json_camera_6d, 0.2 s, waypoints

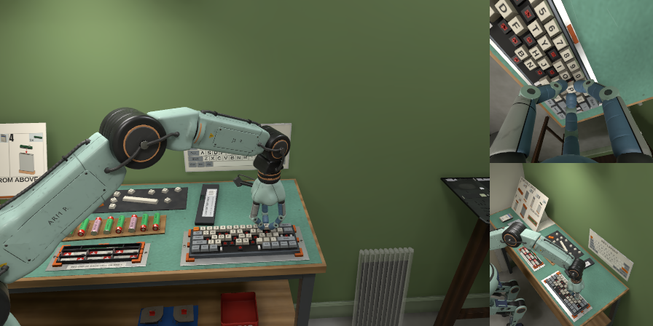R 61 170 1018, -1 87 50, 81 -28 51, 13, tips 0 -15 147, 11 6 146, -13 7 147. Base. Camera 716, 1 -86 -50
{"arm": {"position": [0.061, 0.170, 1.018], "rotation": [-0.584, -0.410, 0.701, 0.812, -0.281, 0.511], "gripper": 0.013, "thumb": [0.000, -0.015, 0.147], "index": [0.011, 0.006, 0.146], "middle": [-0.013, 0.007, 0.147]}, "base": [0.000, 0.000, 0.000]}

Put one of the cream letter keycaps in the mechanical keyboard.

{"arm": {"position": [0.062, 0.176, 1.021], "rotation": [-0.591, -0.408, 0.696, 0.807, -0.285, 0.518], "gripper": 0.000, "thumb": [0.000, -0.011, 0.145], "index": [0.009, 0.004, 0.145], "middle": [-0.007, 0.002, 0.145]}, "base": [0.000, 0.000, 0.000]}
